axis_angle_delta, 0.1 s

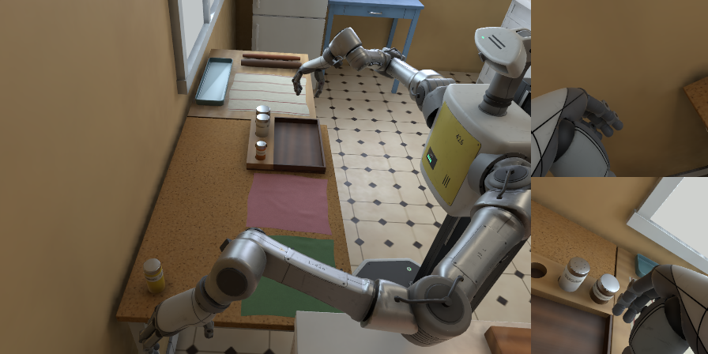R 447 -460 192, -1 0 -100, 92 -39 0, 54, tips 13 16 134, 25 85 135, 6 86 135, -11 86 132. L 821 453 153, 0 0 -100, -99 -17 0, 85, tips 10 0 134, 25 -101 136, 6 -101 135, -11 -103 131. Base. Camera 713 823 871, -7 -76 -65, -100 6 5

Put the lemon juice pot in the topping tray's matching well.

right position: 0.0 0.0 0.0; gripper: 5.4; thumb: 0.0 0.0 0.0; ring: 0.0 0.0 0.0
left position: 0.0 0.0 0.0; rotation: 1.00 -0.06 -0.04 0.1; gripper: 8.5; thumb: 0.0 -0.1 0.0; middle: 0.0 0.0 0.0; ring: 0.0 0.0 0.0
base: -1.3 0.7 -6.1
